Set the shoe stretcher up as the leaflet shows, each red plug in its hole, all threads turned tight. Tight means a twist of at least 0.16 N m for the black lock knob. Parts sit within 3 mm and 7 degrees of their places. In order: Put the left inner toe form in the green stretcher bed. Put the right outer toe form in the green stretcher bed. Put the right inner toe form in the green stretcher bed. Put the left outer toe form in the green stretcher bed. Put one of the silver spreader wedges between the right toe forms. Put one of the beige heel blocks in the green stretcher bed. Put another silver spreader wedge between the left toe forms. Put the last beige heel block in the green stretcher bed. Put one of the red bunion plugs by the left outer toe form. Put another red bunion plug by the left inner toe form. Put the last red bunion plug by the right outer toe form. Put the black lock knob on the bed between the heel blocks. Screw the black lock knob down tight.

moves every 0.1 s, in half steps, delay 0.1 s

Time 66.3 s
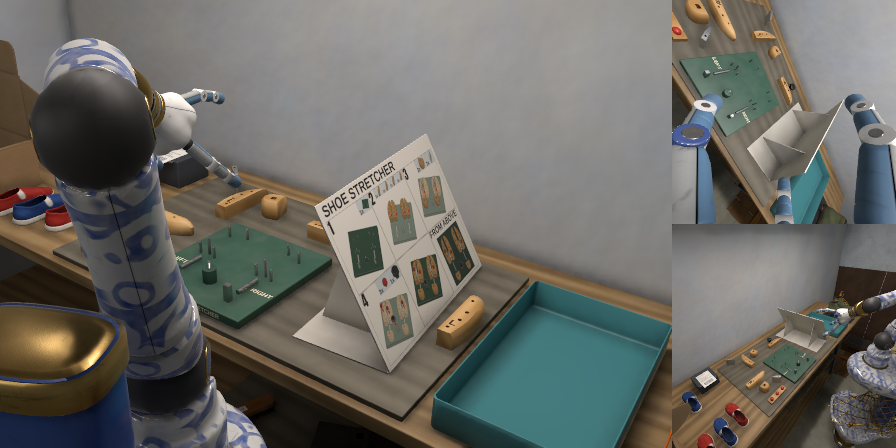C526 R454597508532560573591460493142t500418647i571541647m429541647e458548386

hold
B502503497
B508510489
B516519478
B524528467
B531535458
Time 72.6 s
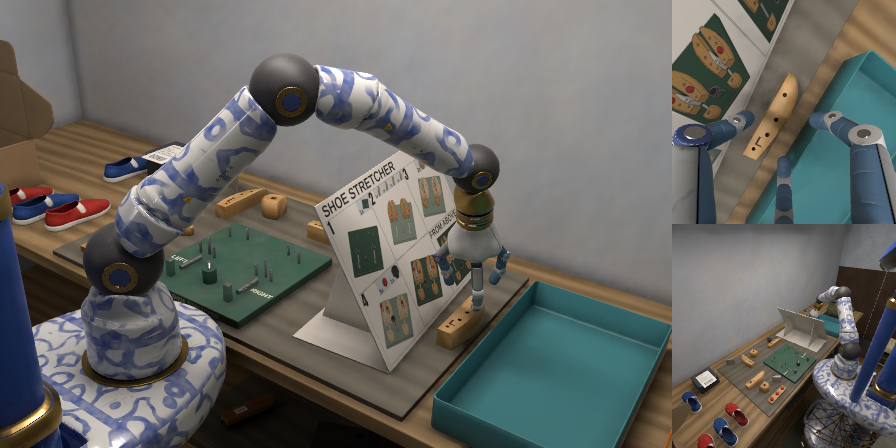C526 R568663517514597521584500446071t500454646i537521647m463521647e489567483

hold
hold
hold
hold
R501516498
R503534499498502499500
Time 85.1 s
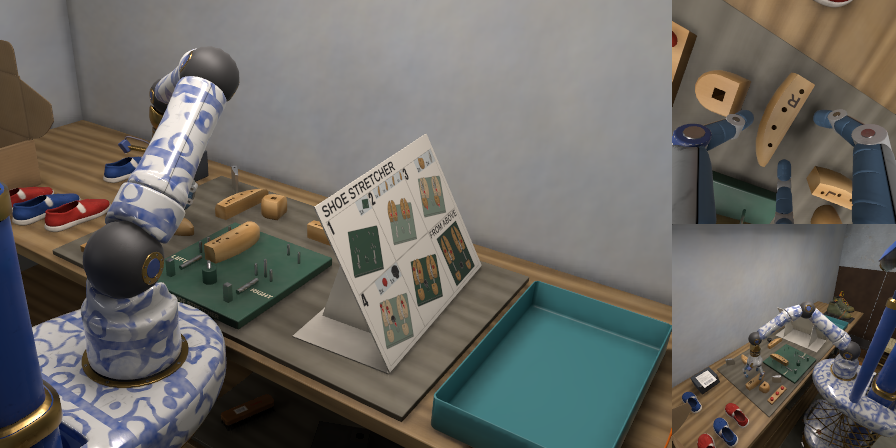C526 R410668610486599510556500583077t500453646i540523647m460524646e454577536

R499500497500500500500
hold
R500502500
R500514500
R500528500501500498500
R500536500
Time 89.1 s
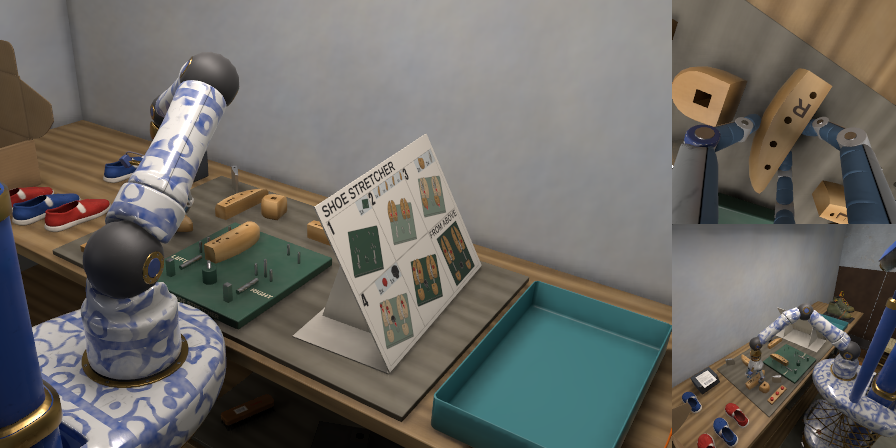C526 R410674610486599510556499583044t500463647i523514646m478514645e453579538

R556438460497466496500e545470455
R569454451498458495500e553474452
R577468445500452496500
R577480444497450496500
R580488443496450498500
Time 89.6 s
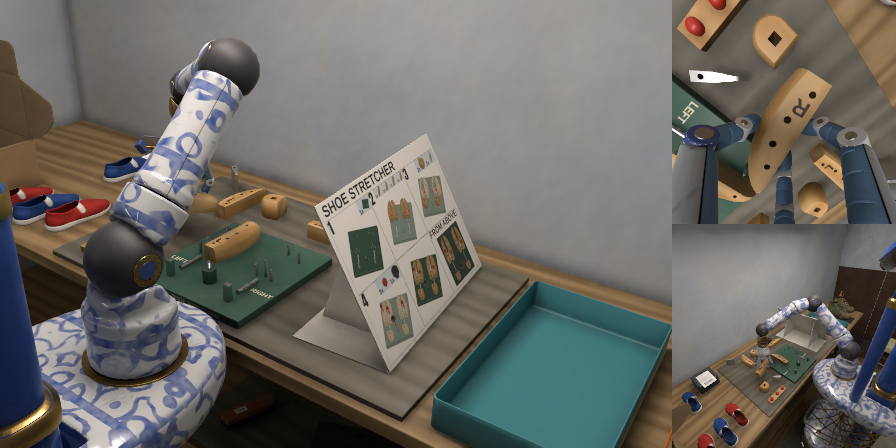C526 R426660599488599506526497597044t500463647i523514645m478514645e464571525

R580494443496450498500
R580496443496450498500e550500450
R580498443496450498500e552506451
R583500442498450499500
R580500443497450501500
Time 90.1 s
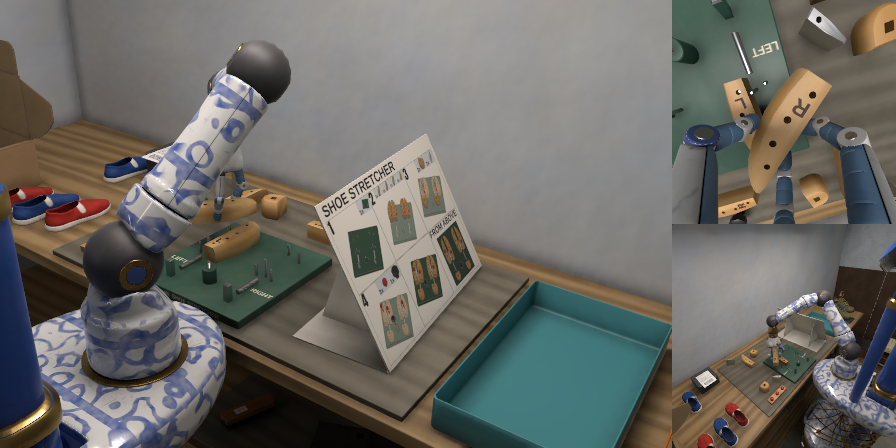C526 R447658584489599498480499598044t500462647i523514645m478514645e478569511

R580500443496450500500
R579500444496452500500e541514451
R579500444496452503500
R579500444496452503500
R570504449496454503500
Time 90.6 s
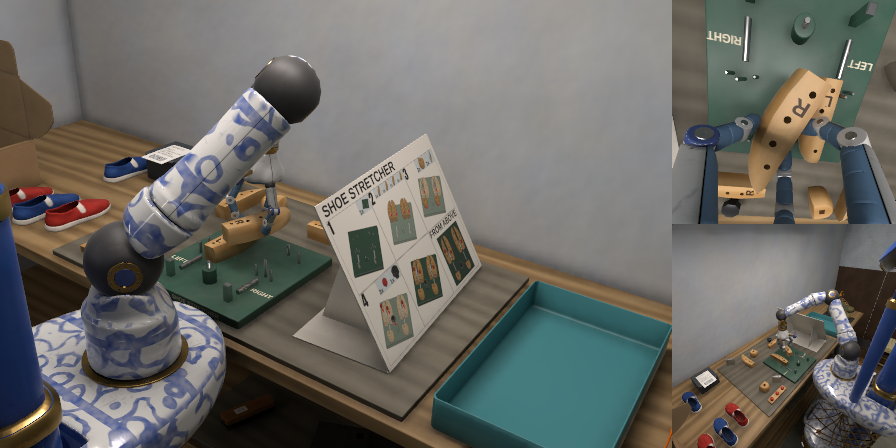C526 R469659568490599492438501578044t500462647i523514645m478514645e489572497

R561508456496460503500
R544512468496472503500
R529514481497484501500
R512510493500492500500
hold
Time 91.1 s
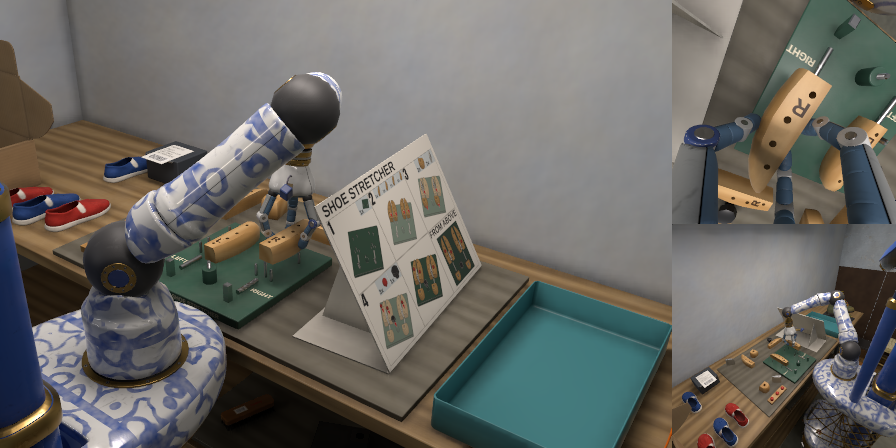C526 R484661558491599486417500556044t500462647i523514645m478514645e495575489

hold
hold
R498508499497502496500
R496518498e504506511
R496524498497500496500e507510508
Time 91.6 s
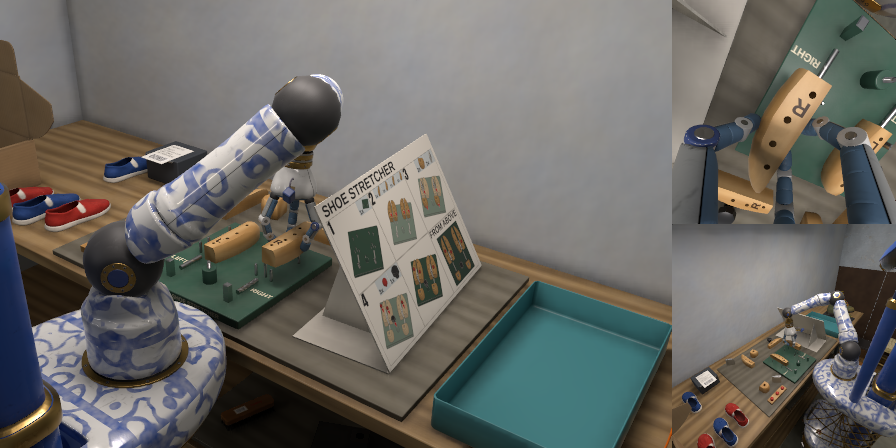C526 R484662557492599486416501555044t500462647i523514645m478514645e495575489

R498524499
R498520499
R500514500
R500506500
hold
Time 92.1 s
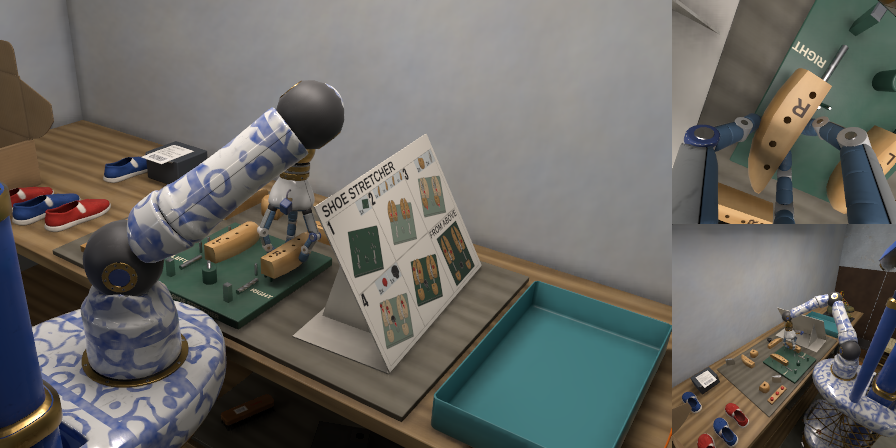C526 R484668557494599485416503555044t500462647i523514645m478513645e497578491

hold
hold
R500510500
R500522500
R500522500
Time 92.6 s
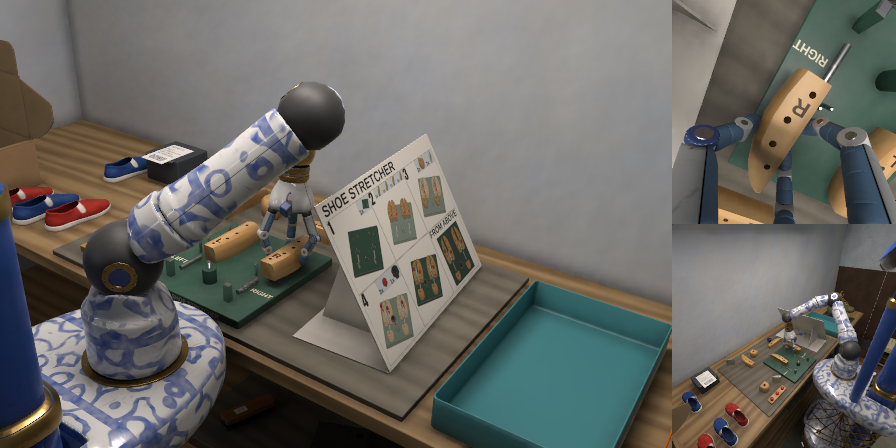C526 R484670557494599485416503555044t500462647i523514645m478514645e497578491

R500516500
hold
R500502500
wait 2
R500500500t500505499i500497500m500497500
Rt500499500i499500500m501500500
Ri501500500m499500500
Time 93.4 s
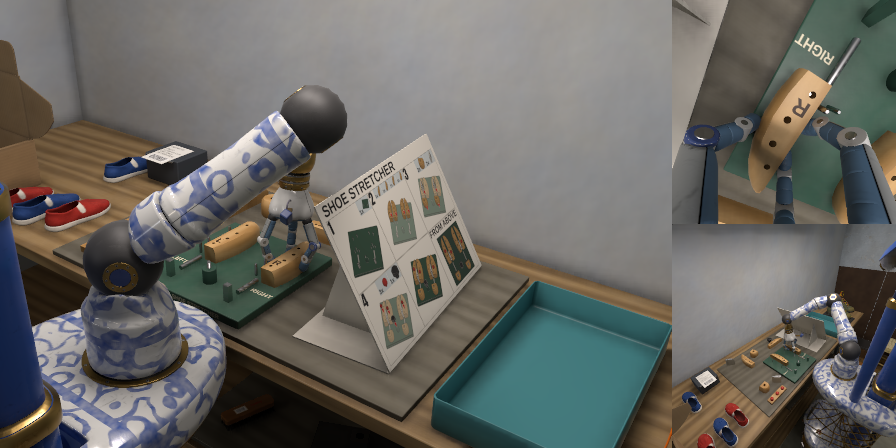C526 R484673557494599485416503555044t500462647i523514646m478514645e498580492

Rt500499500i502501500m498501500
Rt500499500i503501500m497501500
Rt500498500i503502500m497501500
Rt500491500i512506501m488506501
Rt500491500i513507501m486507501
Rt500494500i512506501m486508501
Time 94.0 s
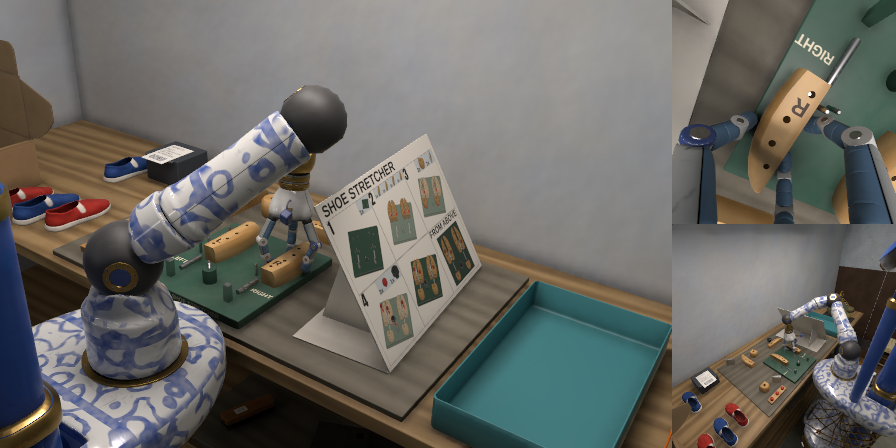C526 R484673557494599485416503555058t500455647i530518646m473516646e498580492

Rt500500499m487509500
Rt500503500m488510500
Rt500503500m490510500
R498498499m494508500
R498494499
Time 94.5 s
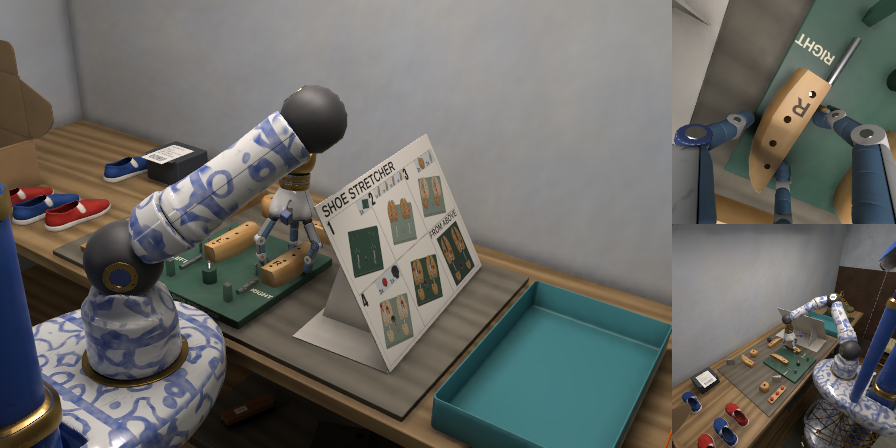C526 R484673557494599485417503555077t500454647i539523647m456523646e498580492

R497482501m500505500
R497466501m502504500
R502460505509506495500m504504500
R510466516522518486500m505503500e480464466
R518478524534532480500m504499500e472458460
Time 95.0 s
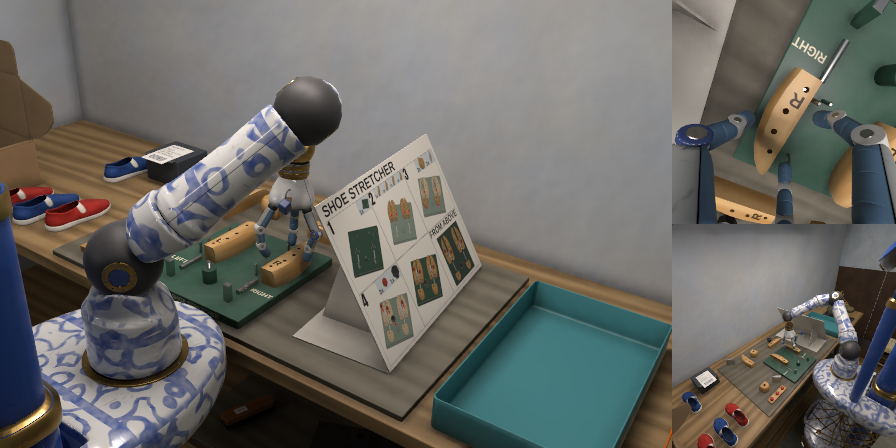C526 R484667558496599490419503559078t500455647i539523647m457527646e496576490

R522488533541542479500m503496500e464454463
R526494539540548481500m502496500e464460479
R530496545536552488500
R534498549528556498500m501498500
R535498552521560508500
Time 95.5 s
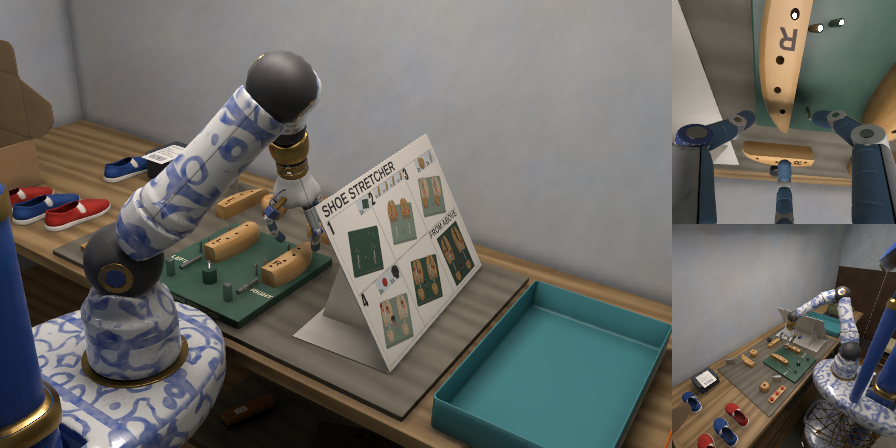C526 R492664569514597521450489586075t500455647i539523647m460524646e487566484

R538500555515560511500
R538502555512560512500e511520543
R537504557508560515500
R538504555502560519500
R537504553490556522500
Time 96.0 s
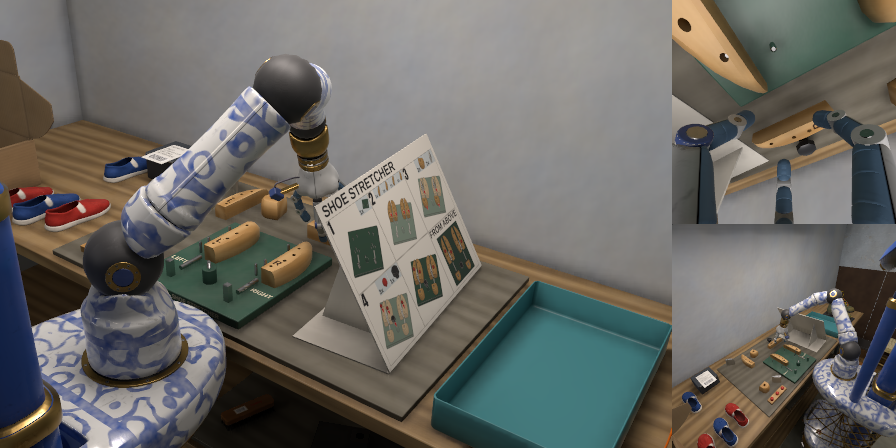C526 R502664584514596523506476597075t500455647i539523647m460523646e489570495

R535506552477554525500
R529510547470546526500
R523512540467536524500
R519514529470528517500
R513518519480518510500
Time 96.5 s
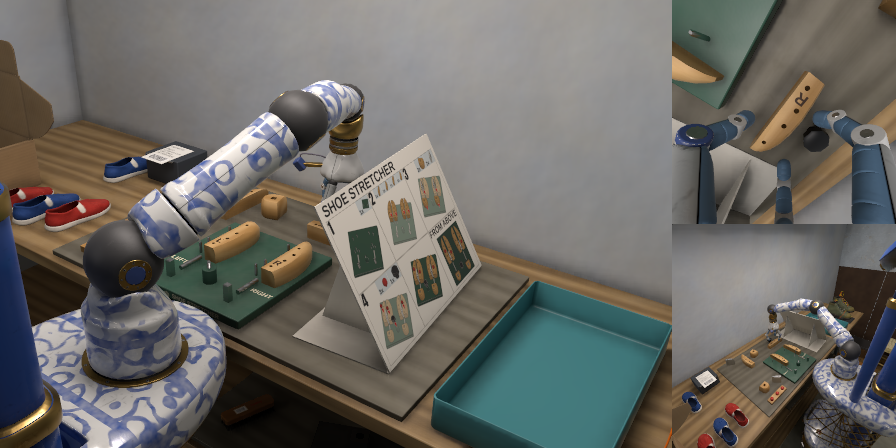C526 R509667596496600495549506587075t500455647i539523647m460523646e491589518

R506514510489510506500
hold
hold
hold
hold
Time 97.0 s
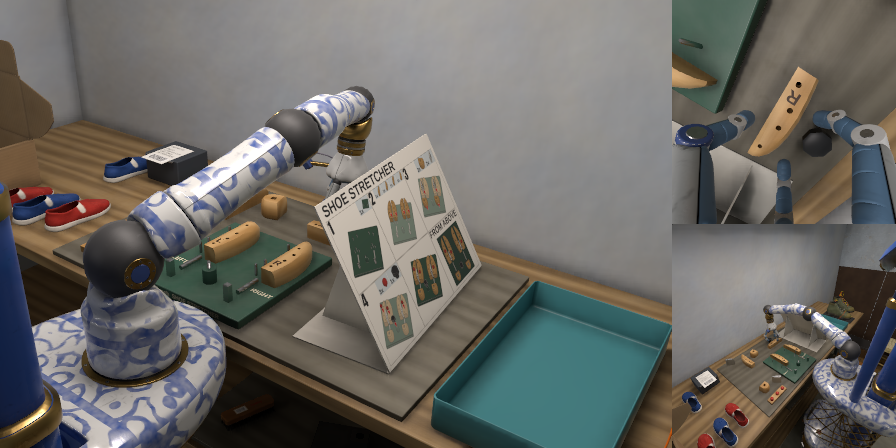C526 R510669597491599488555515582075t500455647i539523647m460523646e488600529

hold
R503520499501500498500
R504540497
R504542497501500498500
R503532499
R500518500
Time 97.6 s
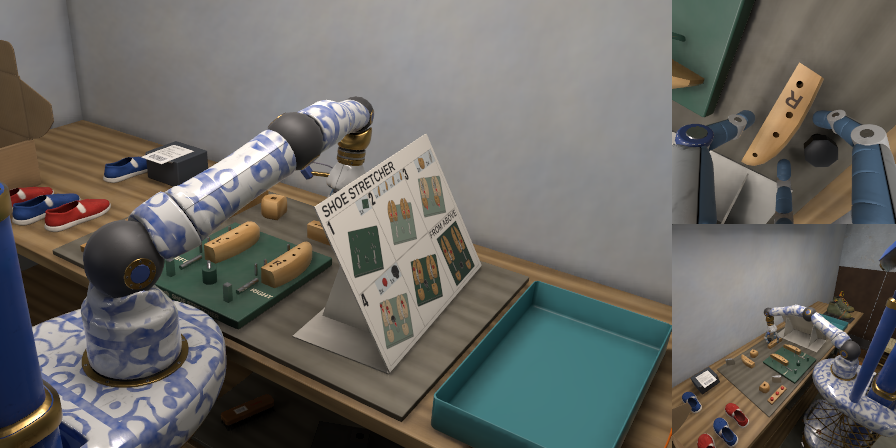C526 R511676597492599488555514582075t500455647i539523647m460523646e489602528

hold
hold
hold
Rt500503500i498498500m502499500
Rt500505500i496497500m504498500
Rt500505500
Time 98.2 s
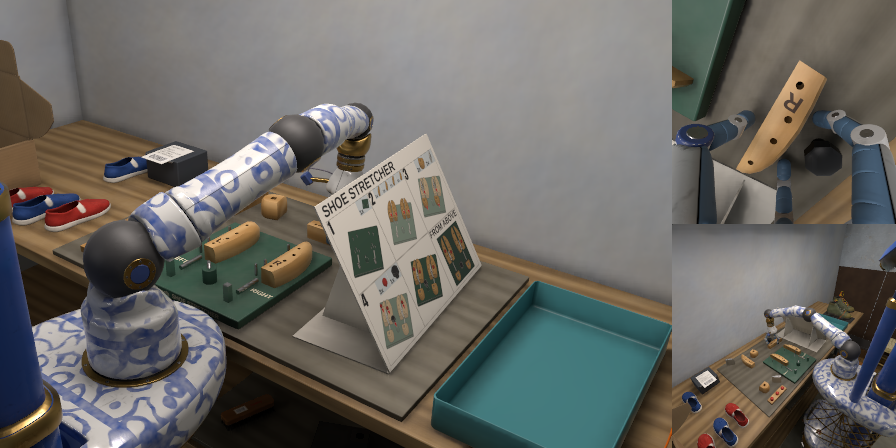C526 R511678597493599488555514582073t500456647i538522647m461523646e489602528

Rt500505500i495497500m504498500
Rt500505500i495497500m504498500
Rt500505500i495497500m504497500
Rt500506500i495497500m504497500
Rt500506500i495497500m504497500
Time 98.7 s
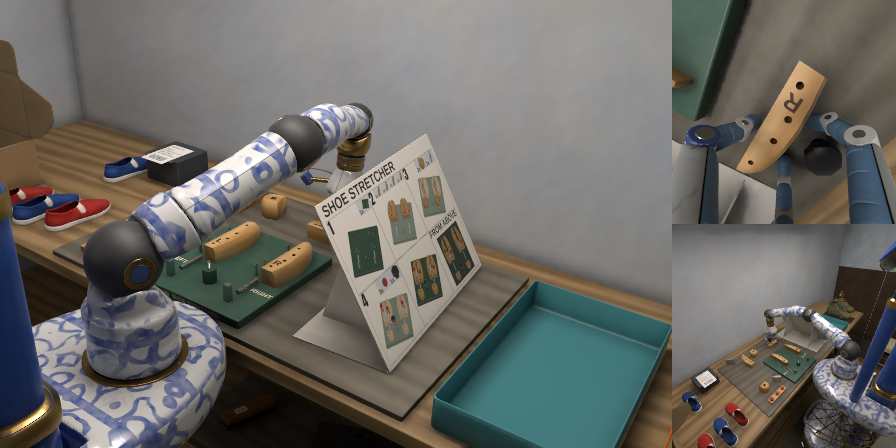C526 R511678597493599488555514582058t500464647i531518647m467519647e489602528

Rt500501500i499500500m504498500
Rm501500500
Rt500505498i495496498m504498499
Rt500510498i490493497m507495498
Rt500509498i491494497
Rt500509498
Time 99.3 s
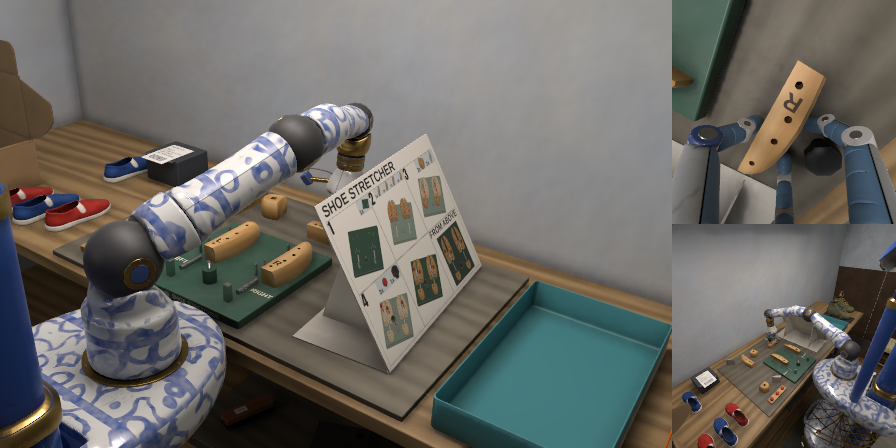C526 R511678597493599488555514582051t500466647i527517646m471518646e489602528

Ri496494498m503495498
hold
Ri497494499m502494499
R500496500
R500480500i498493499e501496494
R497460496500496500500e501484489
R486444487503484499500
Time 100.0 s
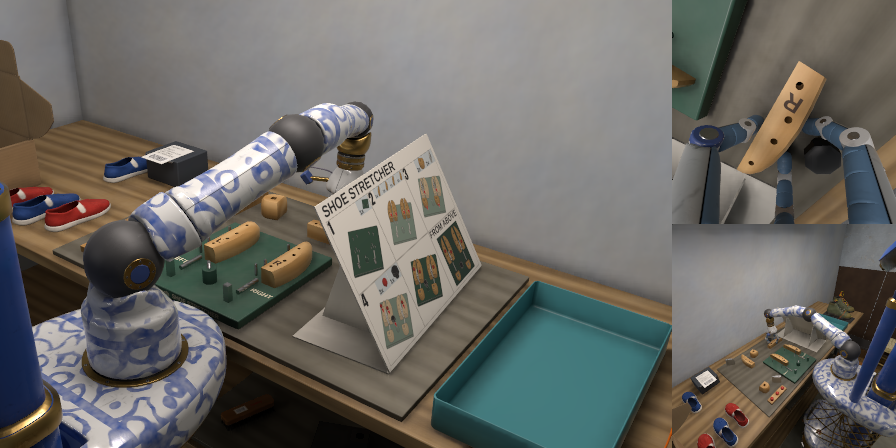C526 R511677597493599489555514583048t500466647i525517646m473517646e489602528

R473434478503470499500
R461440466503456499500
R453454460502444501500i499493499m501494499
R450468456502438501500e502446448
R448478456502438501500e502454448
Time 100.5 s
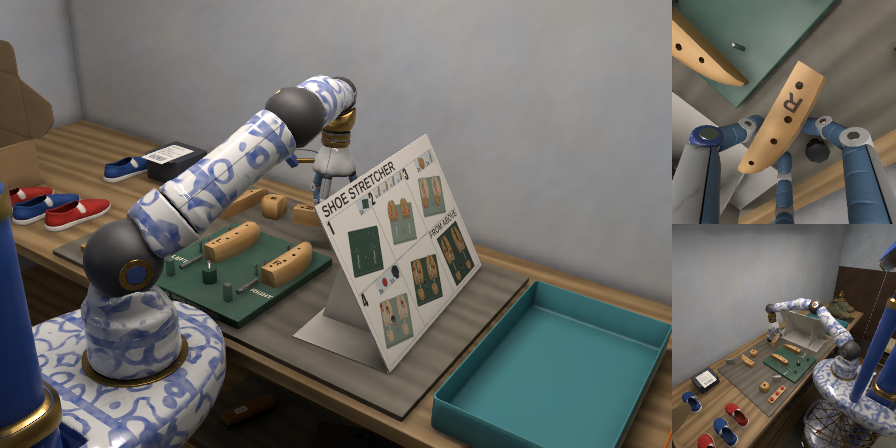C526 R503662590498599490526511596048t500466647i525516646m473517646e489587518

R446486455500438500500e500460453
R446488455498436499500e496462456
R446492455498436499500e495466460
R446496455498438499500e496472463
R446498455496438500500
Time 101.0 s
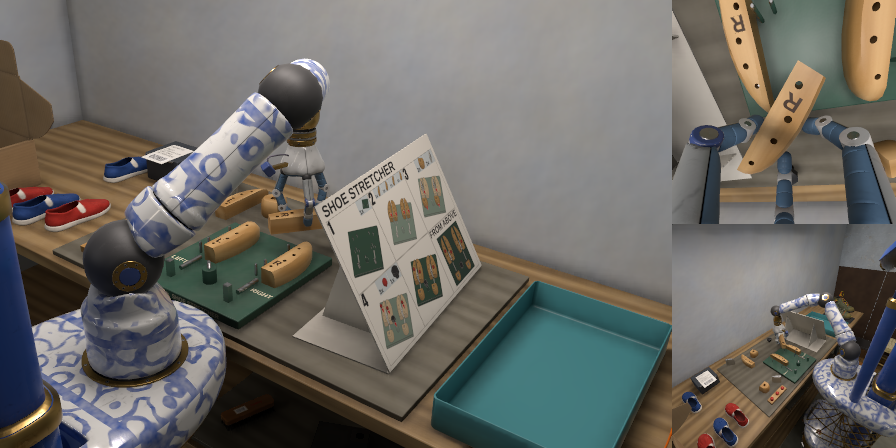C526 R489659578506599491468510594048t500466647i525516646m473517646e488575505

R448500456496438500500
R453504460496444500500
R459508465494452499500
R472510476496466500500
R483512485497480501500
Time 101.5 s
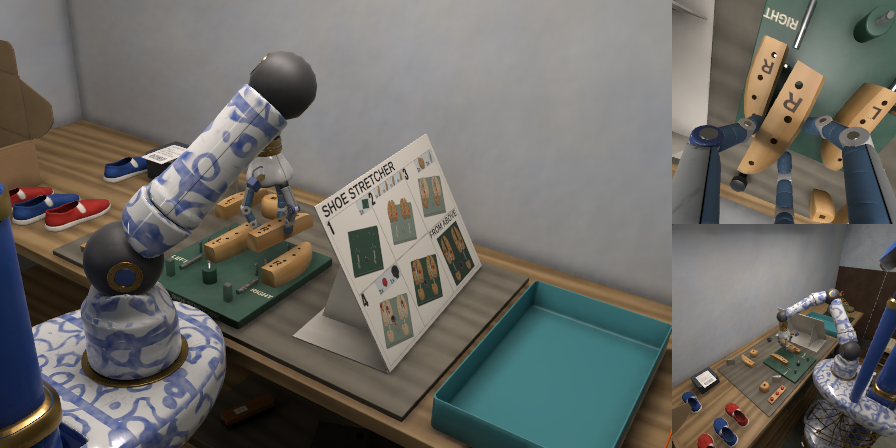C526 R476660567512599492424514564048t500466647i525516646m473517646e487569498

R493510492498490499500
Re506506501
hold
R500498500
hold
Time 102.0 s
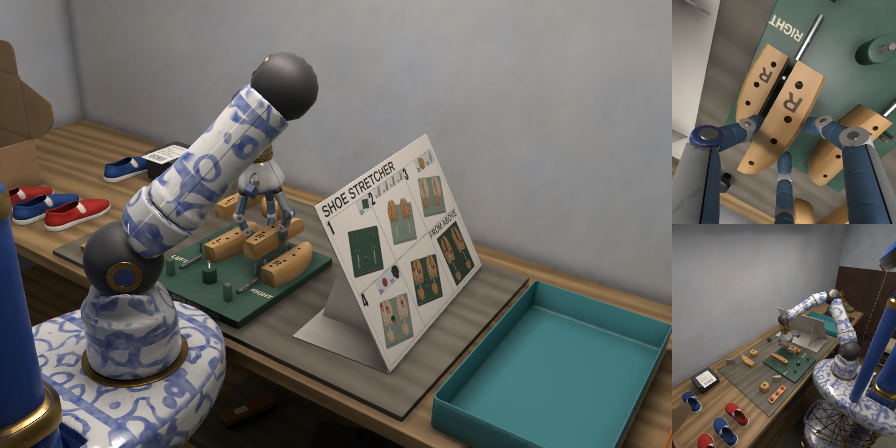C526 R474662565513599492418515556048t500466647i525516646m473517646e487570498

hold
R498508499499500502500
R496518498501502503500
R498524499
R500522500
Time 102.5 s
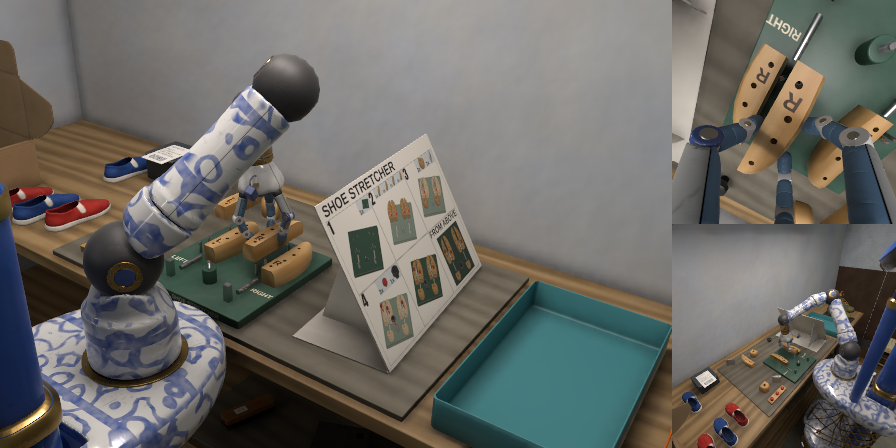C526 R473663565512599492419514556048t500466647i525516646m473517646e488570498

R500518500
R500512500
R500506500
hold
hold
